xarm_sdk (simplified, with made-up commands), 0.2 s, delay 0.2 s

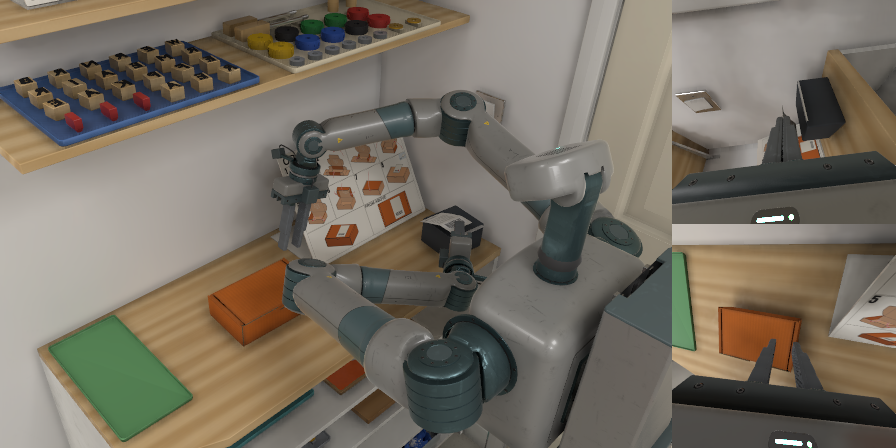R 681 24 137, 1 24 -97, -4 -97 -24, 30. L 466 -348 117, 60 -80 -3, -4 1 -100, 0. Base. Camera -282 811 1055, 59 -57 -57, -69 -73 2
right.set_servo_cartesian([680.5, 24.5, 137.3, -165.9, -0.1, -2.5])
right.set_gripper_position(200)
left.set_servo_cartesian([466.5, -347.8, 117.1, -91.9, -1.5, -143.0])
left.set_gripper_position(1)
base.move(0.0, 0.0, 0.0)

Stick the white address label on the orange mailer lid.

right.set_servo_cartesian([680.7, 24.6, 137.2, -166.0, -0.1, -2.5])
left.set_servo_cartesian([498.8, -242.1, 121.8, -91.5, -1.2, -141.6])
left.set_gripper_position(0)
base.move(0.0, -0.2, 0.0)
